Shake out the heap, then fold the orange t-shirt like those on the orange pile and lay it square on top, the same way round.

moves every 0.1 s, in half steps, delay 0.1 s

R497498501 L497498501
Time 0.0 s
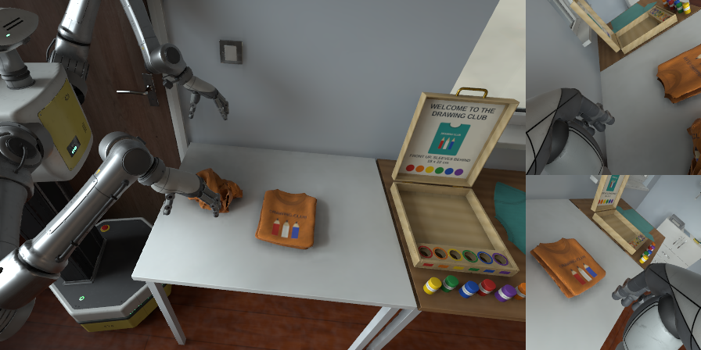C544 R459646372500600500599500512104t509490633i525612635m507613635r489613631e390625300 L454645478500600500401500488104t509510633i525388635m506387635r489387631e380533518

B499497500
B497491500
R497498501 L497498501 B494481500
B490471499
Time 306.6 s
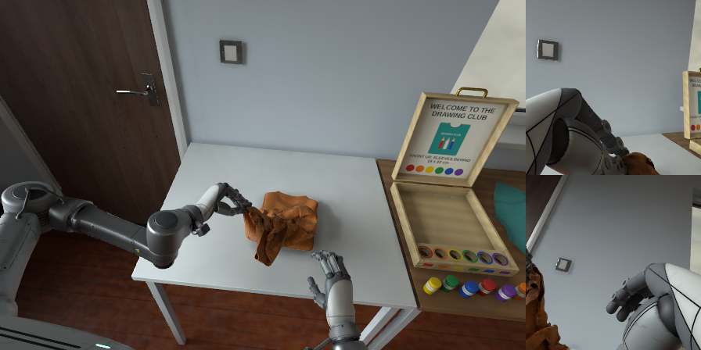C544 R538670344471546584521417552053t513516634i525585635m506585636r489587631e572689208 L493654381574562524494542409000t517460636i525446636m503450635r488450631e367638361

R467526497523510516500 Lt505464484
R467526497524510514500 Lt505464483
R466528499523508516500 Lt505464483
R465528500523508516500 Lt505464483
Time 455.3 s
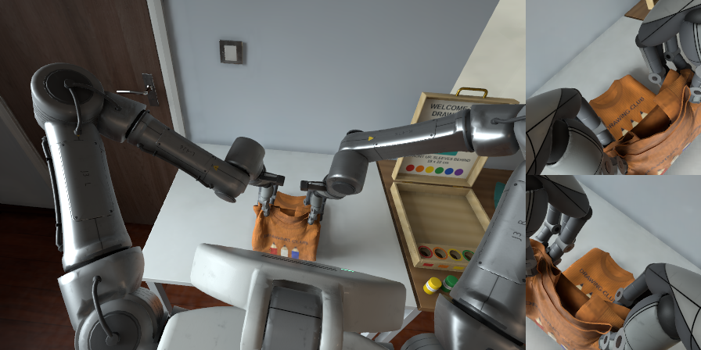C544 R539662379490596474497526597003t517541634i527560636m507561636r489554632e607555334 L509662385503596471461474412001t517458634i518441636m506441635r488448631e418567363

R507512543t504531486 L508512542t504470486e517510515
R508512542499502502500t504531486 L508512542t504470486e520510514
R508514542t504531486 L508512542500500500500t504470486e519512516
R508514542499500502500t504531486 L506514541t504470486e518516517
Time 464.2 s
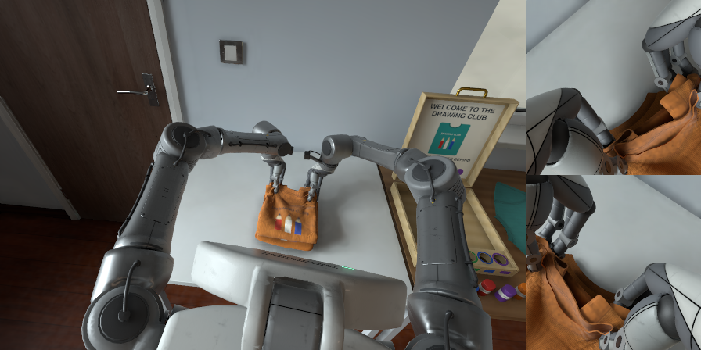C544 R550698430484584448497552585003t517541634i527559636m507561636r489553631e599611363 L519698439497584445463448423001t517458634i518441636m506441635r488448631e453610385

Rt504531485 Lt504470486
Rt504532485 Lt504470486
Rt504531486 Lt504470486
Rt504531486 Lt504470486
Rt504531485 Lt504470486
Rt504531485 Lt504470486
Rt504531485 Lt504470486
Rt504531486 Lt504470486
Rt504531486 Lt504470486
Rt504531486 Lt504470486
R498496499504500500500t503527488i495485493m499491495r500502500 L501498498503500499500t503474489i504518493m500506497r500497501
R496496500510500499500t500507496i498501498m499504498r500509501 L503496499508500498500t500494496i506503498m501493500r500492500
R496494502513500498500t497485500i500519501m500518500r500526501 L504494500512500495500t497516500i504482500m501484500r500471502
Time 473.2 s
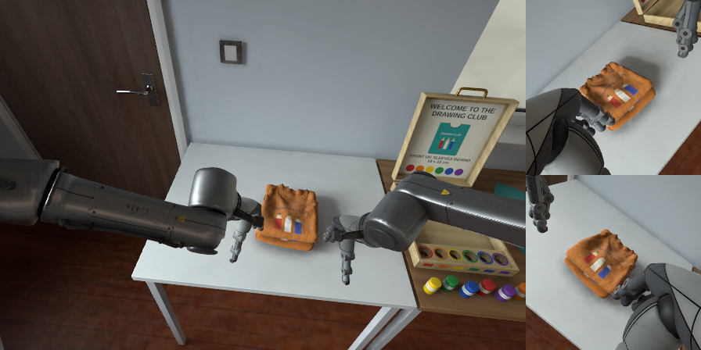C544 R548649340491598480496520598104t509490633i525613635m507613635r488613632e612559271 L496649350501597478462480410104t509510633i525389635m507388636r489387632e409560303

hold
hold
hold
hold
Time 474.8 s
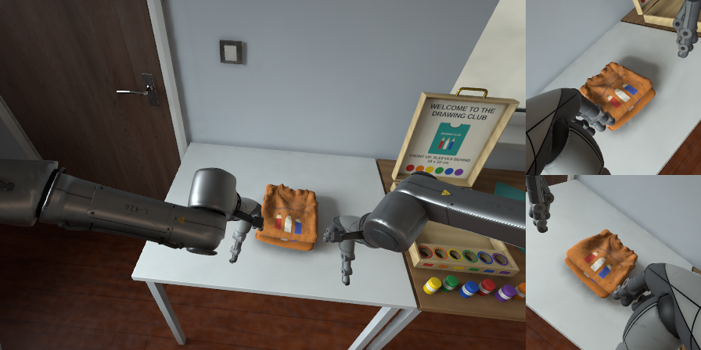C544 R548649340491598480496520598104t509490633i525613635m507613635r488613632e612559271 L496649350501597478462480410104t509510633i525389635m507388636r489387632e410560303

done
